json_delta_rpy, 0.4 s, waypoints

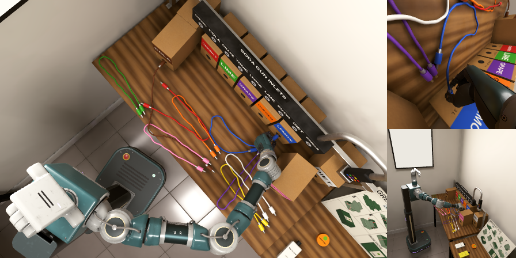R 631 -500 53, 64 -40 -66, 15 90 -40, 3, tips 15 33 124, 16 59 126, 6 44 75, -10 40 66, -22 39 59. Base. Camera 384 -238 1338, 7 4 -100, 56 -83 1

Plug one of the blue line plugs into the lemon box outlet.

{"arm": {"position": {"x": 2.0, "y": -1.2, "z": 1.6}, "grip": 0.00, "thumb": {"thumb_x": 4.7, "thumb_y": 35.9, "thumb_z": -17.0}, "index": {"index_x": 8.2, "index_y": -37.2, "index_z": -20.7}, "middle": {"middle_x": 0.0, "middle_y": 0.1, "middle_z": -4.7}, "ring": {"ring_x": 0.0, "ring_y": 0.0, "ring_z": -4.1}, "little": {"little_x": 1.6, "little_y": 0.5, "little_z": -4.2}}, "base": {"forward": 0.1, "left": -0.1, "turn_left": 0.0}}
